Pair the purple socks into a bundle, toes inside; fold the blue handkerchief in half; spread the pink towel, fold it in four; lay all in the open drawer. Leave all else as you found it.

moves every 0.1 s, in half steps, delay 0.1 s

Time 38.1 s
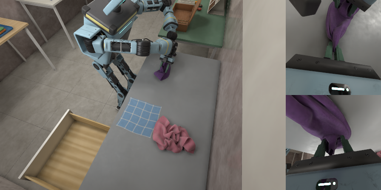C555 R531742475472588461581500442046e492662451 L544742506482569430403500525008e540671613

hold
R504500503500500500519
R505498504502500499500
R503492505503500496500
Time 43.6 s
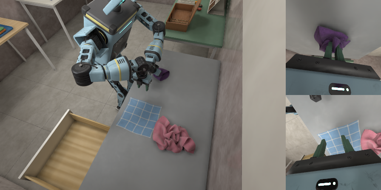C555 R491709404500600500588500453050e418644380 L521738464538581545424500565017e522669511

L498502496
L496502497500500500528e498512501
L496502497e499518503
L498502496500500500527e497516504
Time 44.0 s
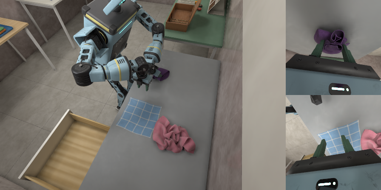C555 R491709404500600501588500453050e418644380 L520738464538581545424499565062e520671510

L498500496e497512504
L498496496498500501515e501506502
L495490496495500503500e509494504
L495476494489500508500e520474512
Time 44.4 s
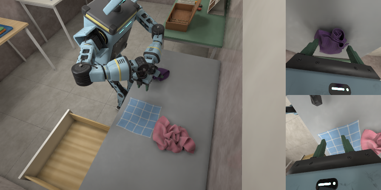C555 R491709404500600501588500453050e418644380 L520738463538581545424499565092e520674510

L494456492482500516500e536458526
L497442499475500522496e554450542
L512444523474498520500e568446564
L528450549480494517494e573452583
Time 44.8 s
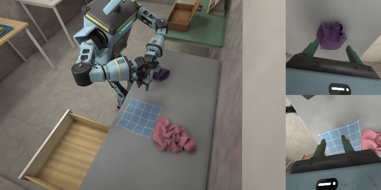C555 R491709404500600501588500453050e418644380 L519728463527591531424500565087e527666515

L540464572484492513500e571470596
L547476584488492511495e565486606
L550478587489492508500e554488612
L550480587490492507494e544492610
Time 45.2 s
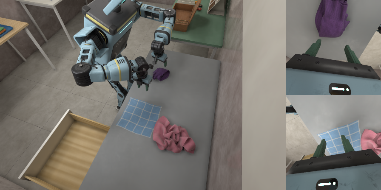C555 R491709404500600501588500453050e418644380 L528720478518596521421501561076e542659536

L550482587491492509500e536494615
L549482585491492509495e526494613
L551478584490492507500e517490618
L550480587490492507494
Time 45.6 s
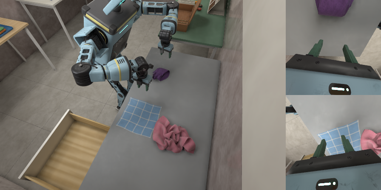C555 R491709404500600501588500453050e418644380 L538716497511598514417501556065e550657561

L550478587490492507500
L549480585490492507495
L549480585490492507500
L549482585490492507495
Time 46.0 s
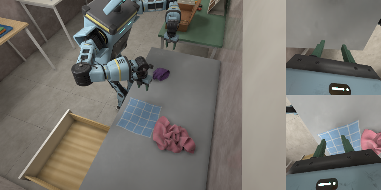C555 R491709404500600501588500453050e418644380 L549712515505600506414501551054e550656586

L546482580490492507500e472494589
L537484566494494505500e475492572
L521490536497498504500
hold
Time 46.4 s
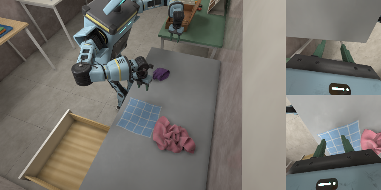C555 R491709404500600500588500453050e418644380 L558708530501600500412500547049e545656606

hold
hold
L483506468502502499505
L465512433503506496511
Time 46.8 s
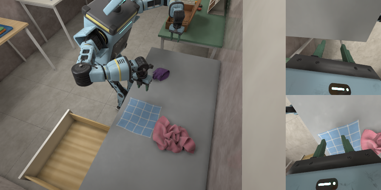C555 R491709404500600501588500453050e418644380 L558708531500600500412500547049e544656607

L454514413504510495500
L452514408505510497506e524498408
L452516408504510498500e518498398
L452516408503510496506e512502399
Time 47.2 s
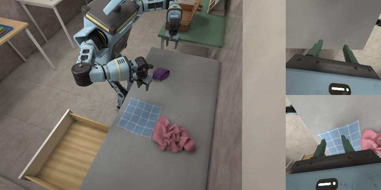C555 R491709404500600501588500453050e418644380 L550711514502600503415500553066e550656590

L451516411504512495500e506506395
L452514408504512495506e498504393
L452514408503510496500e490504390
L452514408503510496506e483504394
